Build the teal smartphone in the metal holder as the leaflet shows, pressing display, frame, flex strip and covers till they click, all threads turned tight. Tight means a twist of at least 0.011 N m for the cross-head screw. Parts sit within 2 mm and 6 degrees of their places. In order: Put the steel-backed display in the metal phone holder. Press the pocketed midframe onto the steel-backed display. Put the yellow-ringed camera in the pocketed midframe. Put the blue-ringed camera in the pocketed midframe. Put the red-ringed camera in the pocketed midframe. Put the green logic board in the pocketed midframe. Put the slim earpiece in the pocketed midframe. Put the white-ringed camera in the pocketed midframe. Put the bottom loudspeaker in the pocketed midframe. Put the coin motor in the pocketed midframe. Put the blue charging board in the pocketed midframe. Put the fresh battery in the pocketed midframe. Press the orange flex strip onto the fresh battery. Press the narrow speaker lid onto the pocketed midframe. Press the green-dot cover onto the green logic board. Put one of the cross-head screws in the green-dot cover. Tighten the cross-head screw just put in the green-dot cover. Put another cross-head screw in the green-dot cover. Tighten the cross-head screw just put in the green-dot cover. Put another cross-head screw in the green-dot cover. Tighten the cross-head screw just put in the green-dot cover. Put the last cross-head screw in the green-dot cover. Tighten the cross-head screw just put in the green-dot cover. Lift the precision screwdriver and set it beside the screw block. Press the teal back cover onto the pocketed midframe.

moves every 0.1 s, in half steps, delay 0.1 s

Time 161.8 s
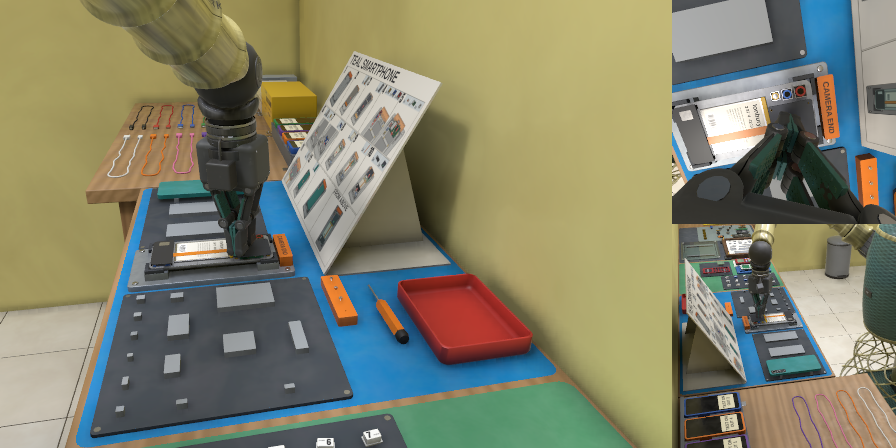C523 R467581419502600507594500467000e451481304

R510508492500610500500e456440540
R509508490500612500500e453440546
R505508487501614498500e450442551
R504508486501616498500e446442556
R500508485501618498500e443444562
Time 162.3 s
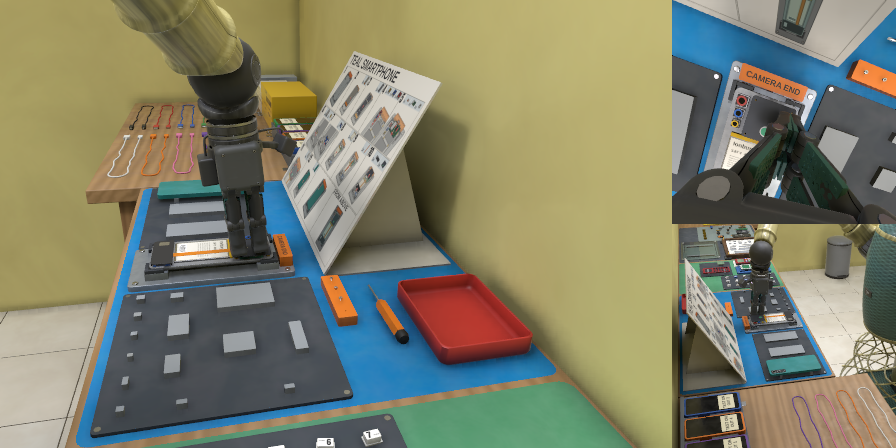C523 R470581416508600501520500402000e440465314

R495508486498620499500e439446567
R493506488498622499500e436452572
R488506489499622498500e436456572
R486506490499622498500e436462572
R486506492500622500500e435468574
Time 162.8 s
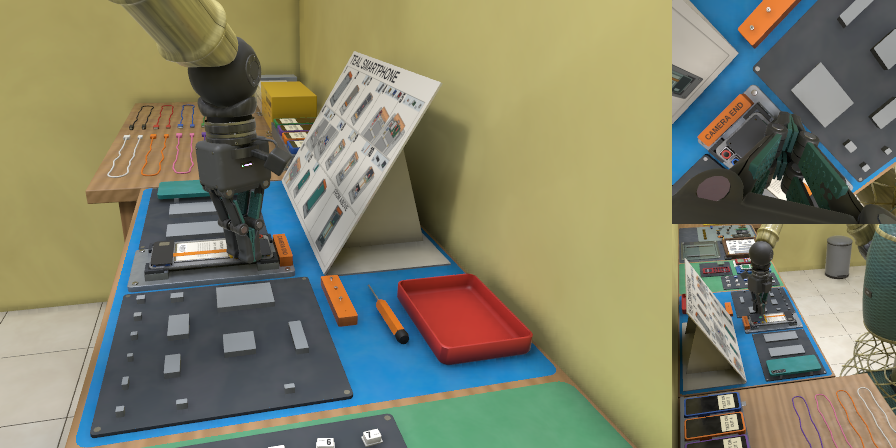C523 R468581412505600493421499438000e424452330

R483506495500622500500e437474575
R484504500498614499500e443480568
R489498501498572499500e462488544
R496492501e481492516
Re494496500
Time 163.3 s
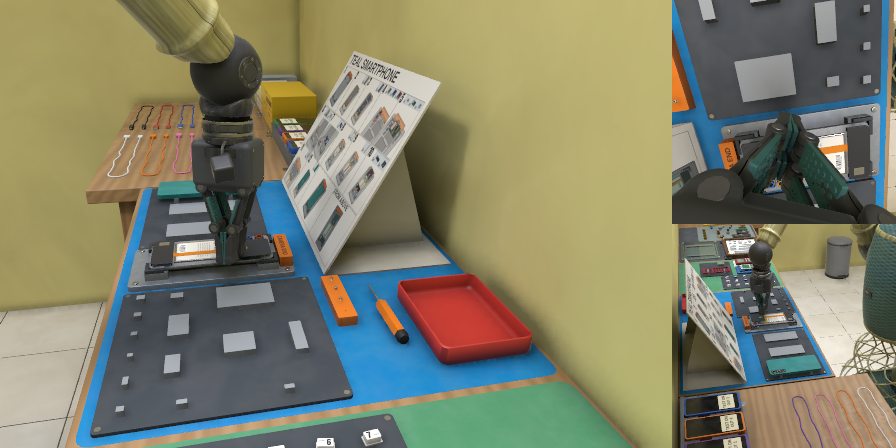C523 R464581412497600491402499521000e409445346

R500496500501502498500
hold
R500498500
hold
hold
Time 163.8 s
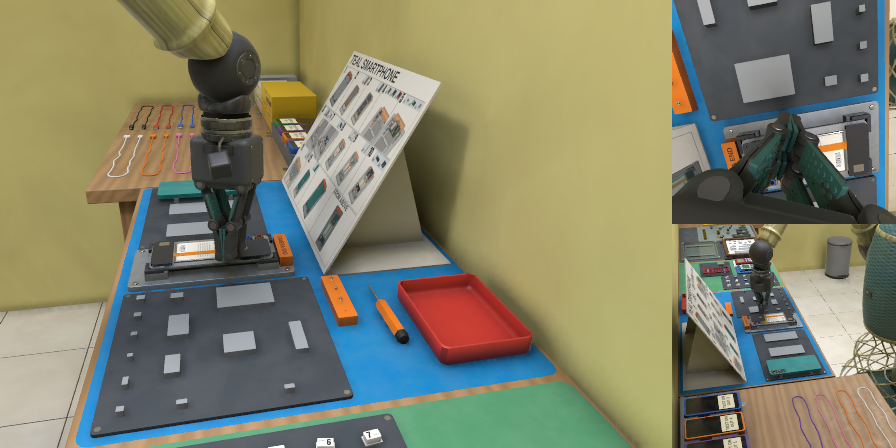C523 R465580411498600491402500522000e408445346

R508500500500450500500e528510472
R515500500499400502500e554518444
R518500501499384502500e563524434
R517500506500384500500e563530434
R513500512501382498500e561536433
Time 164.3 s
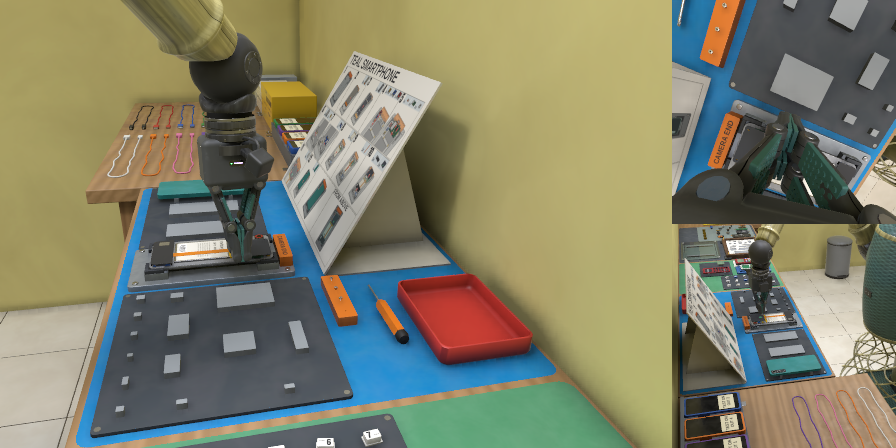C523 R468580412503600492411499454000e417448336

R512502511500382500500e561540433
R507502512500382500500e562546436
R504502517500382500500e561550439
R499500518500384500500e558554443
R498500516502386501500e555556446
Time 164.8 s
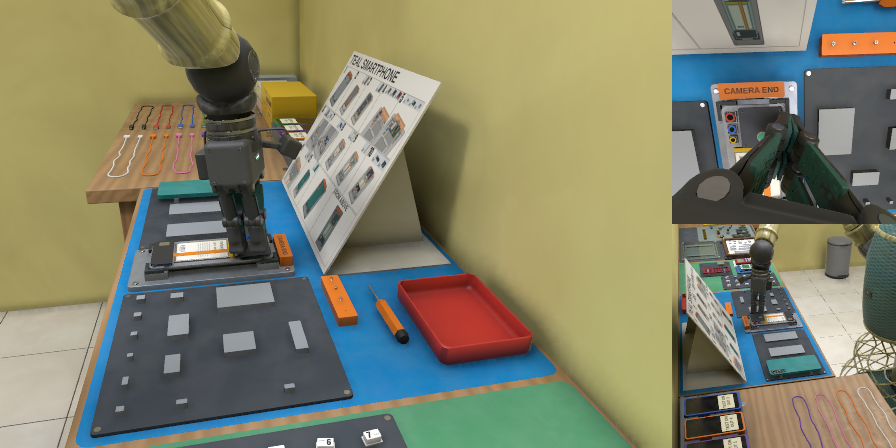C523 R470580416509600499503499400000e434459319

R495502513500390500500e552558451
R490502514500392500500e548560459
R486502513499392502500e545560462
R485500509499392502500e542560465
R486500505502392501500e537560468
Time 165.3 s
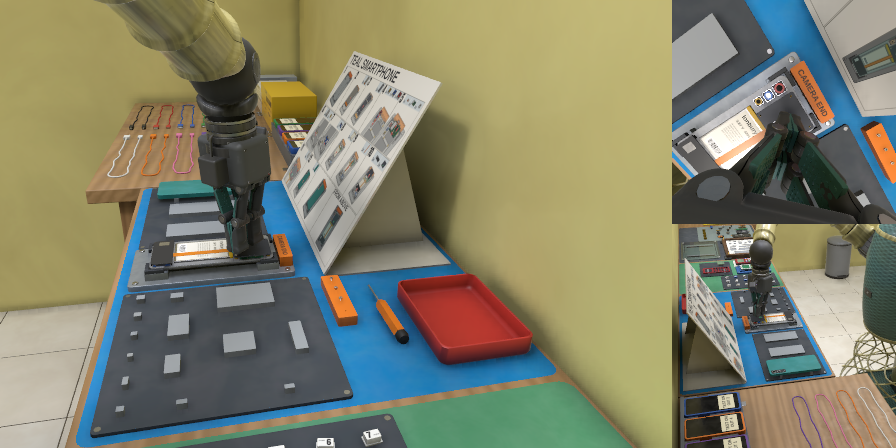C523 R468580419504600507588500452000e448475307

R485502502502392501500e534558472
R484502500500394500500e533556477
R484502498500396500500e527552482
R485502494500396500500e524550486
R488500491500396500500e522548487
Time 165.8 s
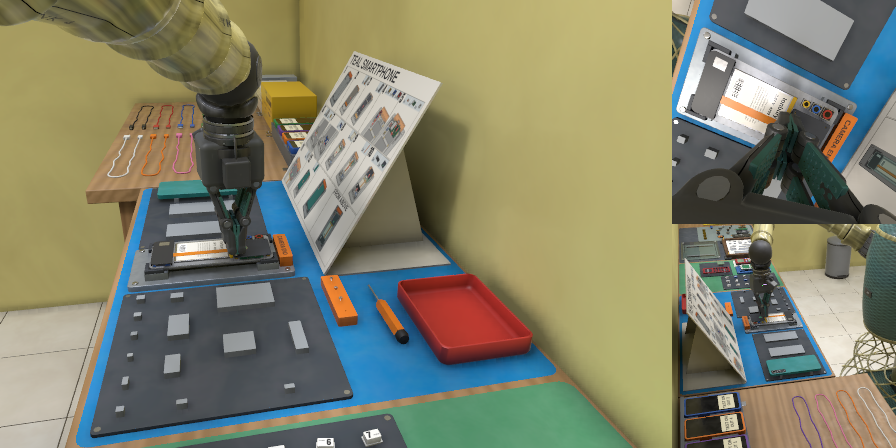C523 R464580419496600507588500548000e457490300

R488500489499398502500e521546491
R490500489499398502500e518540494
R495500488502396501500e516536496
R497504489502416501500e511530497
R498514493500458500500e508522500
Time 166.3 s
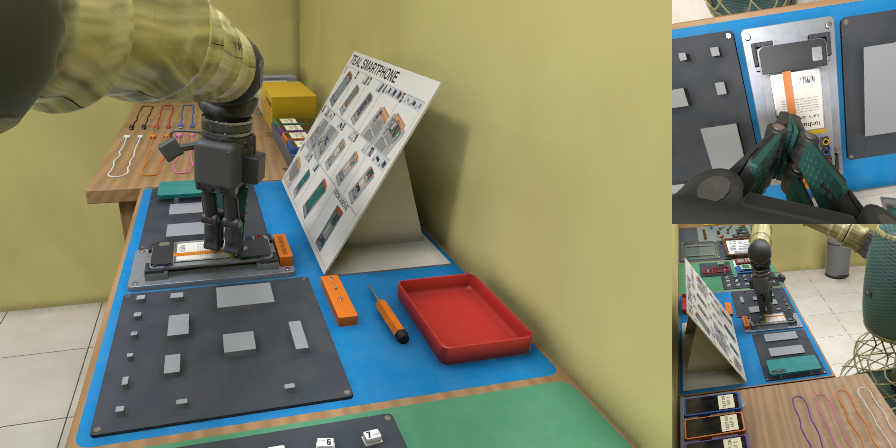C523 R462580416491600501511500599000e462502297

R499516502498508499500
R502514509498560501500
R503514513499592502500e490476506
R507514514499604502500e488472505
R509512513499606502500e485466509
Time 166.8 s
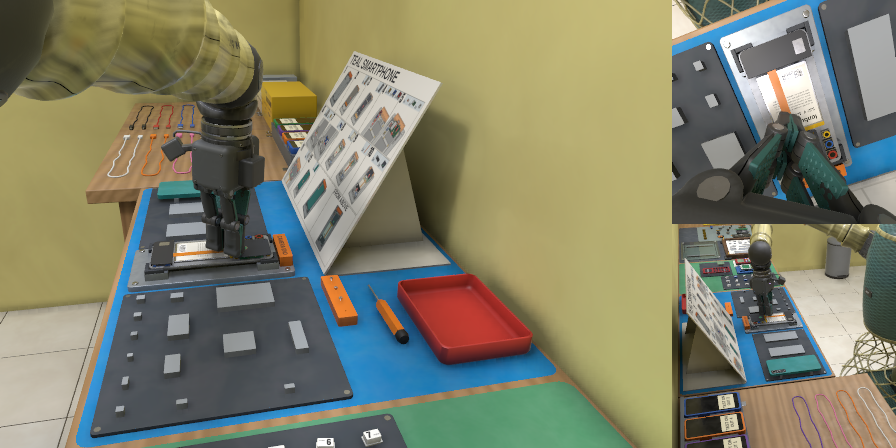C523 R462581418492600503546500589000e461500298

R510512511500606500500e483462510
R512512509500606500500e480458513
R513512505500606500500e477456517
R514512504500606500500e475452518
R514512502500606500500e473450524
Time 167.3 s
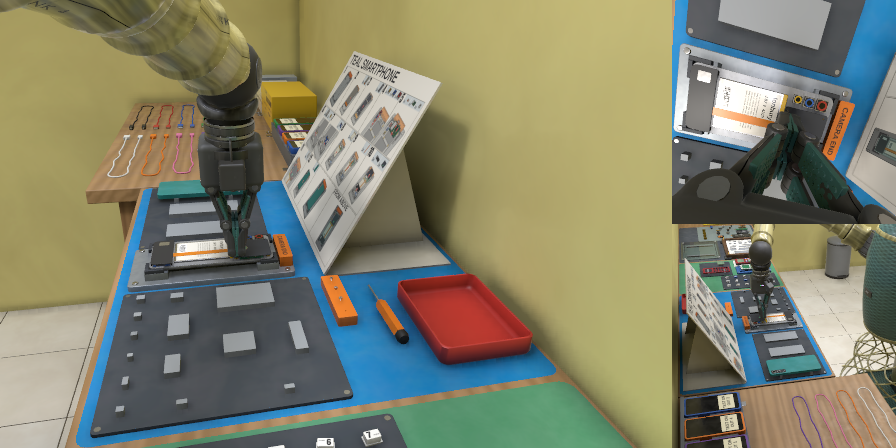C523 R465581420499600507599500512000e456489301

R513512497502608501500e469446525
R514512495502610501500e465444530
R512512493500612500500e461442538
R511512490500612500500e458442543
R507512489501612498500e453442548
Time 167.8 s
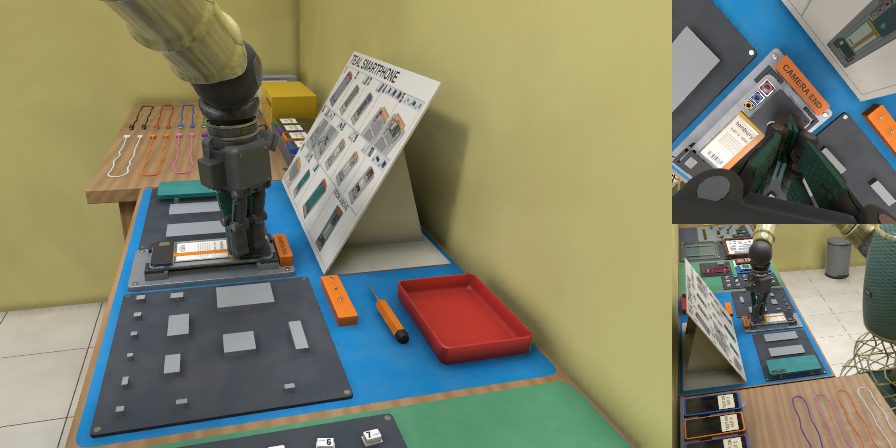C523 R469581418505600504563500422000e447474308

R505510489499614498500e449442553
R501510488499618498500e445444560
R497510487499620498500e442444564
R495510488501622498500e439448567
R490510489501622498500e438452571
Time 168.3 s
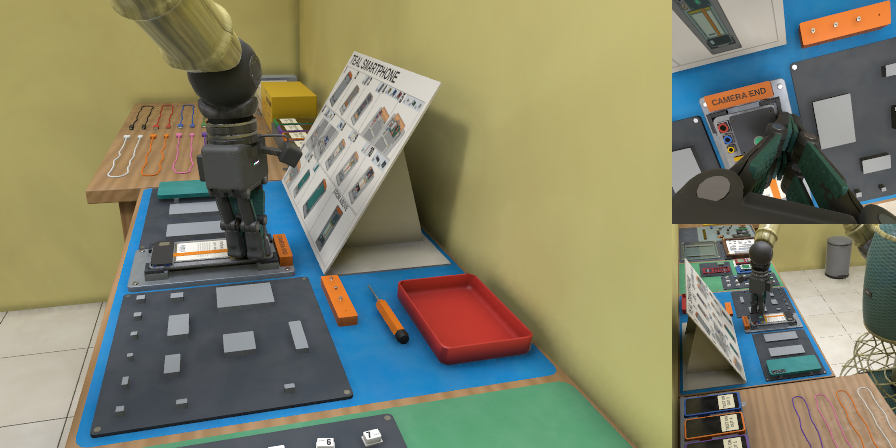C523 R469581413507600496462499407000e433459320

R488510491499622498500e438458573
R487510493499622498500e437464575
R485510496498622499500e439472575
R484510498498620499500e442476574
R490504499499586498500e450482557
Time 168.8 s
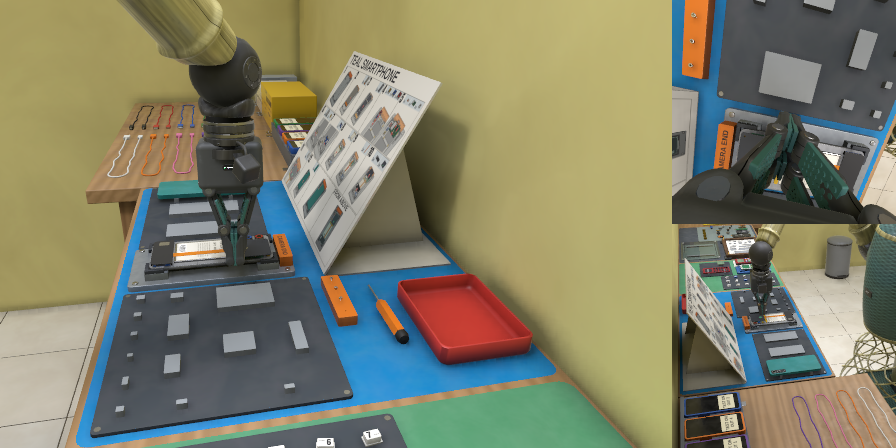C523 R466581411499600491400499494000e417448337

R496494501499540498500e464488536
R500492500498512499500
hold
hold
hold
R500490500
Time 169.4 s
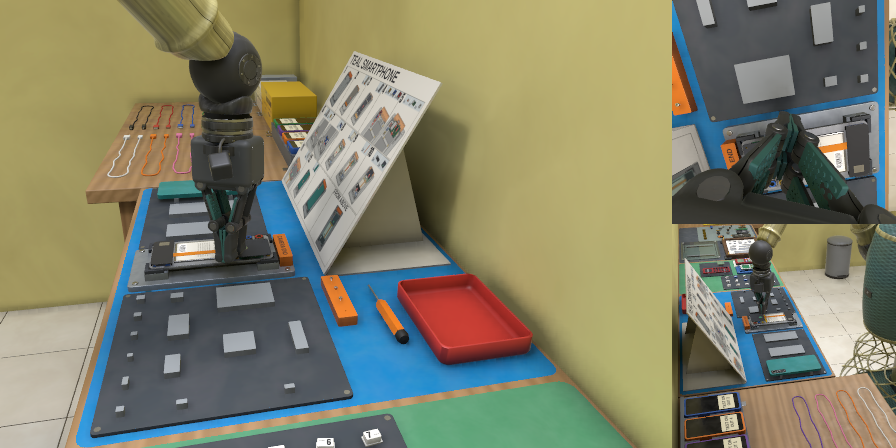C523 R465580411498600491402500522000e409445345

R504480499500496500513
R521476491500480500500
R541478484500462500500
R558488476500436500500
R567496474498416499500e565530434
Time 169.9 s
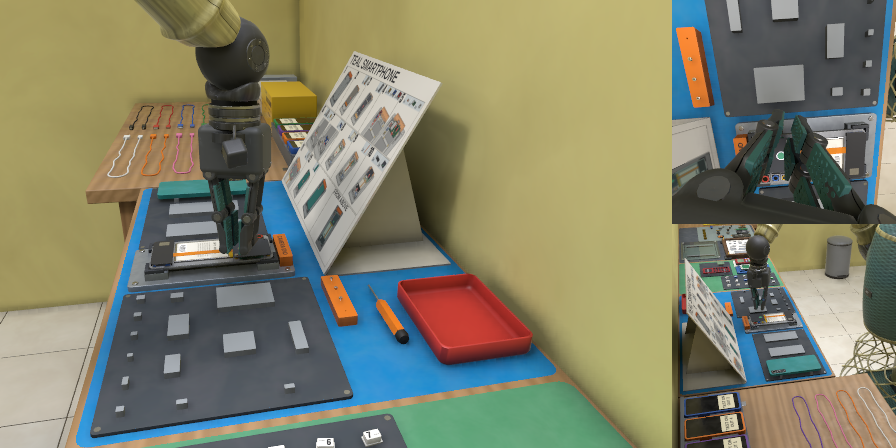C523 R469576410499600491400500507013e411445340

R567502474498408499500e569536427
R564502475501408498500e562538427
R558500476501406498500e558538426
R557500478499406498500e556542426
R559502478499406498500e554548427
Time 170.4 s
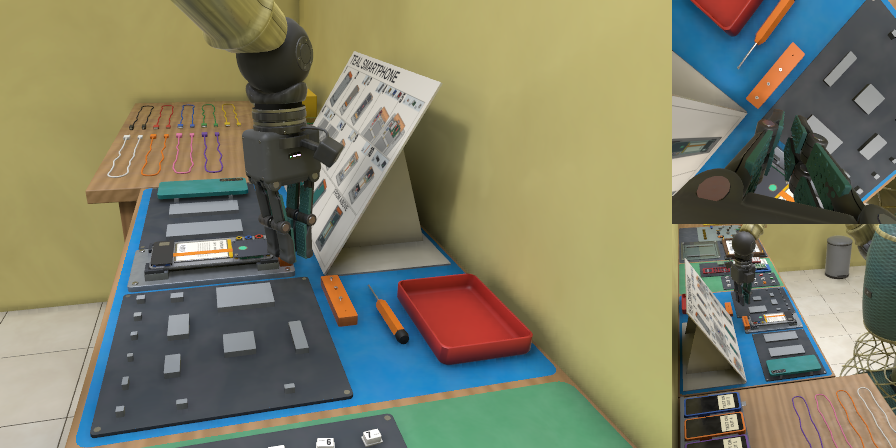C523 R487575403506600493429500430013e429454321

R562502477499408498500e552554427
R565500473501408498500e552560427
R567504474500414500500e548562434
R551520480500436500500e538554456
R532530490501460498500e526538478
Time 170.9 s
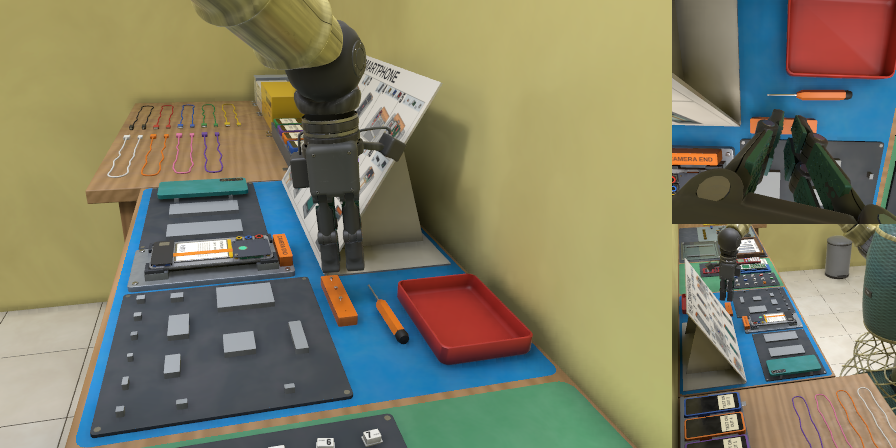C523 R504575397510599501507500400013e443470301

R513520497499482498500e513518491
Re502504499
R498500499500500500500
hold
hold
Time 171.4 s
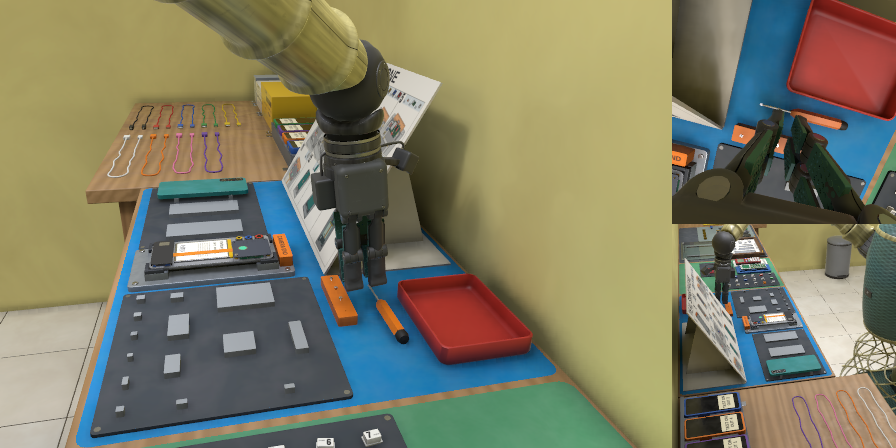C523 R508580395510599502525500403013e447475298

R496512501
R492522500
R492524498
R496518499
R498510499
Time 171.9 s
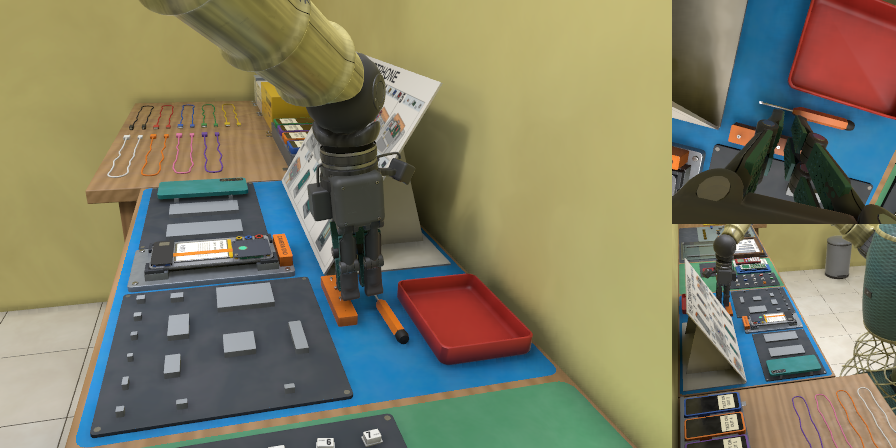C523 R507583395510599502525500403013e447476298

hold
hold
R500502500500500500494
hold
hold
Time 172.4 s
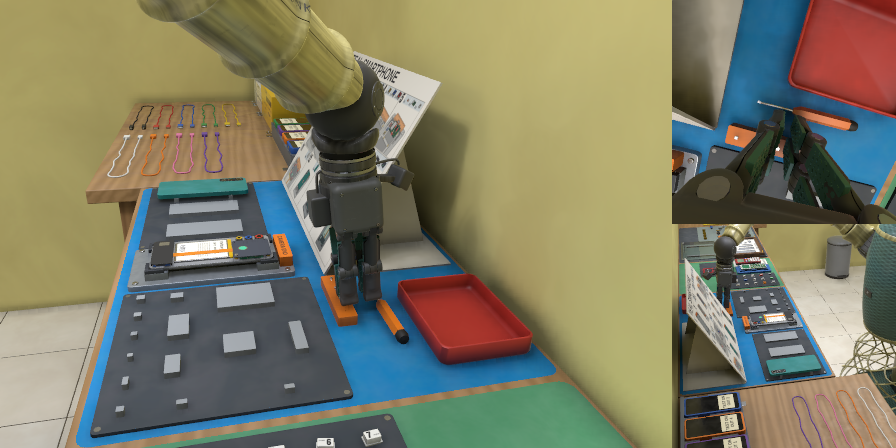C523 R507585395510599502525500403005e448476299

R500500500500500500497
hold
hold
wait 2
R500490500
R498478501500498500500
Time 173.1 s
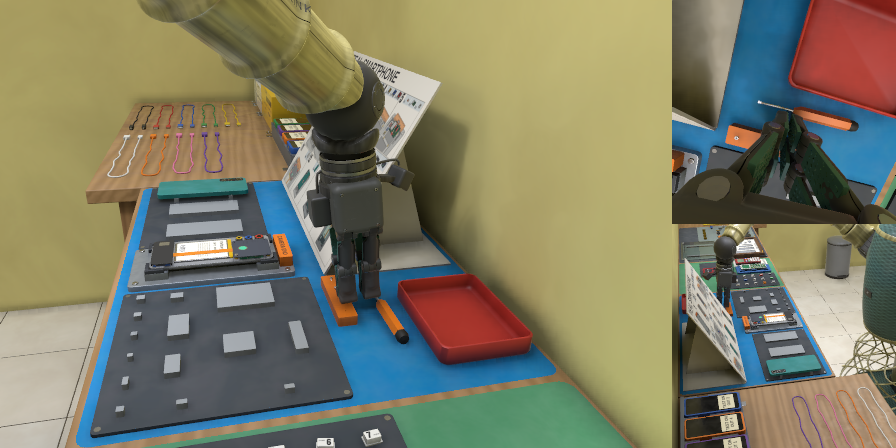C523 R507585395510599502525500403003e448476299

R488462507500486500500
R476454512500468500500e493494478
R452464525500440500500e501506471
R432480538500416500500e509516473
R427494543500406500500e516526479
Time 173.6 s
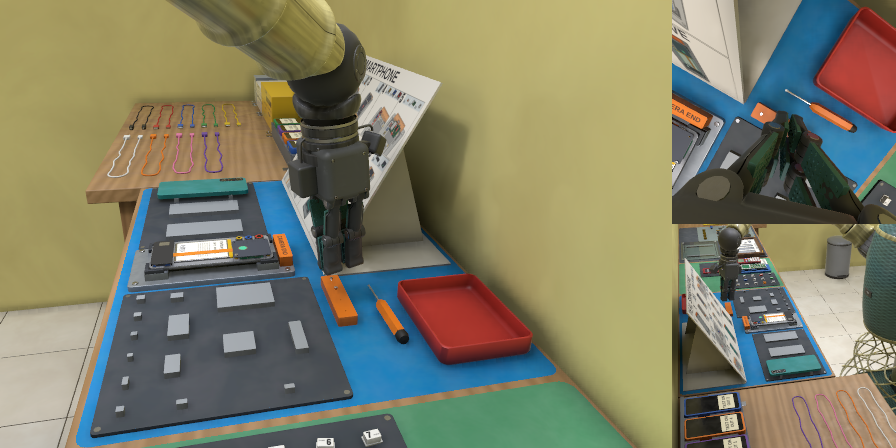C523 R499575399509599506556500417003e446475295

R432500540500404500500e519532484
R437502535500404500500e521536489
R439500536500406500500e524538496
R442500539499406502500e526538505
R443502543499404502500e525538517
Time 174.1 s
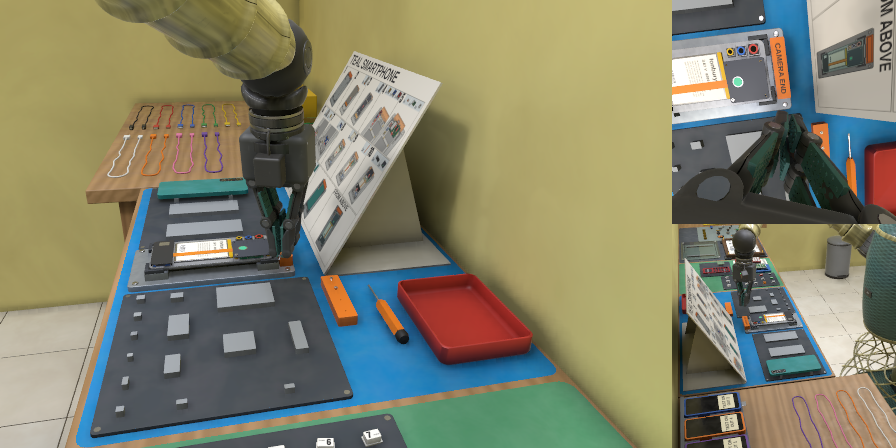C523 R482575409501600510600499492003e451483291

R443502545499404502500e525538525
R442500549500404500500e524536533
R438500554502404501500e523532545
R435504558499410502500e521530555
R446512550500430500500
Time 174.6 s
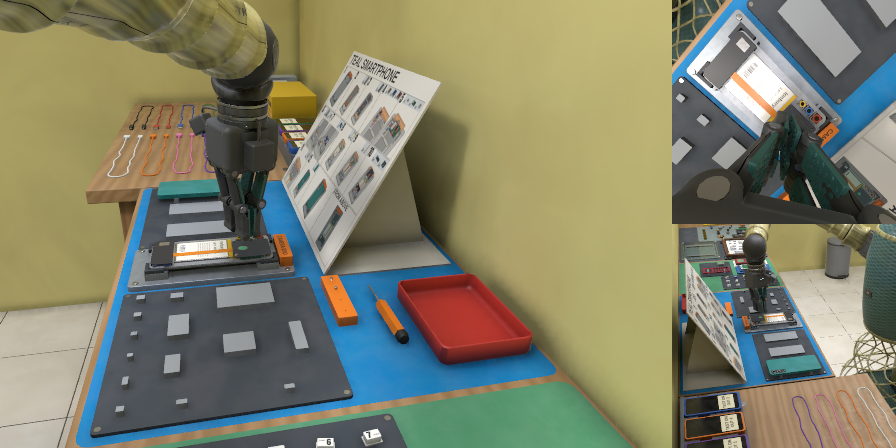C523 R465575422492600506568500574003e458492300

R459520539500454500500
R478520521502478501500
R494516507
hold
hold
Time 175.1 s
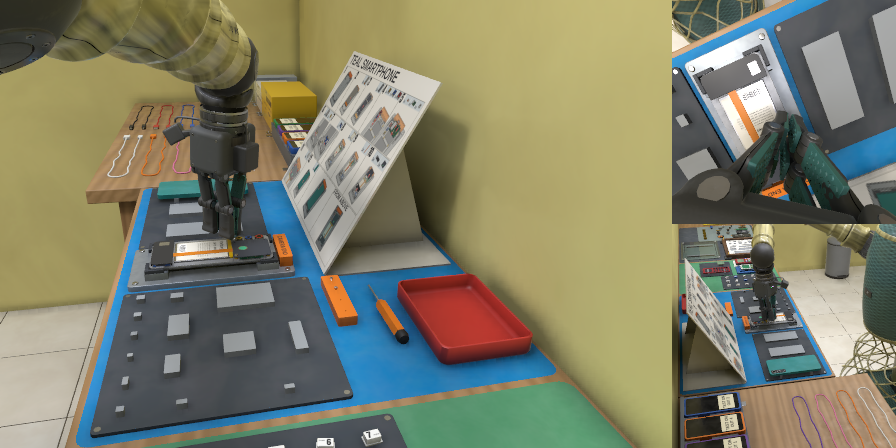C523 R458579429491599504543500590003e460496309

hold
R498502499
R500504500
R500504500
R499504502
R498504499
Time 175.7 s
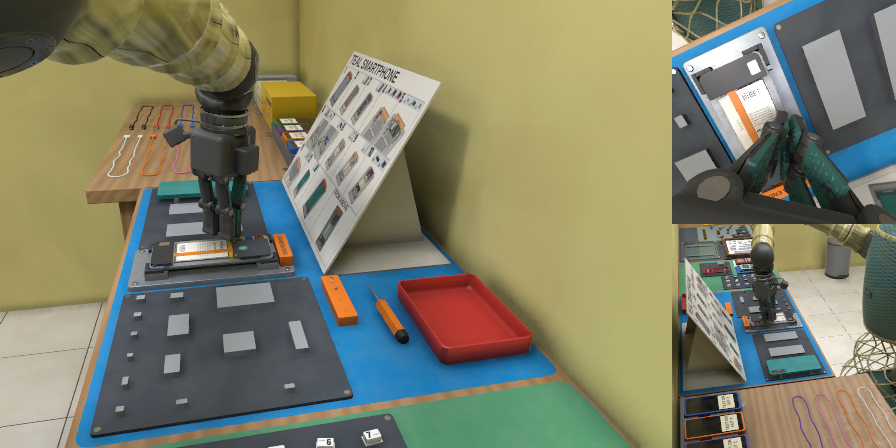C523 R458580429491599504544500590003e460497309

R500506500
R499504502500500500500
R499506502500500500507
R499504502500500500497
hold
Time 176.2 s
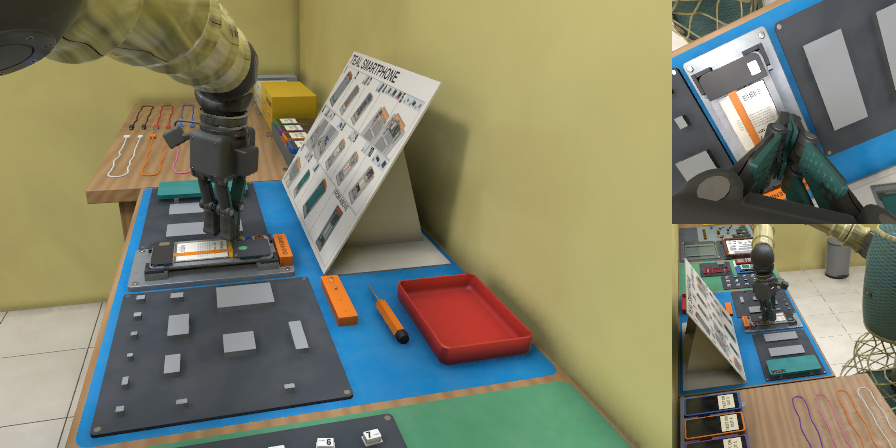C523 R458580429491600504544501590000e460496309

hold
hold
R499498502
R499494502
R499492502
